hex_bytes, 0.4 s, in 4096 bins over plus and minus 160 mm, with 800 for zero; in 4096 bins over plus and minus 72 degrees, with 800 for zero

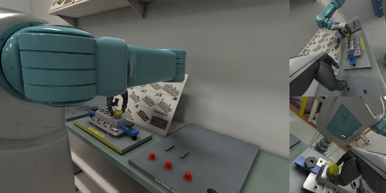R -107 242 664, 0 100 0, -81 0 -59, 20, tips 14 22 124, 16 70 126, 7 44 74. L -337 182 860, 0 100 0, -99 1 13, 30, tips 15 -16 124, 15 -78 125, 7 -44 74. Base. Camera 355, 1 25 97, 100 -4 0

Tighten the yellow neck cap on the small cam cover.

8017FC80080B805CF8F598118797E480A7997E580A8027C1800800800800800800B18800800800800800800800800800800800800
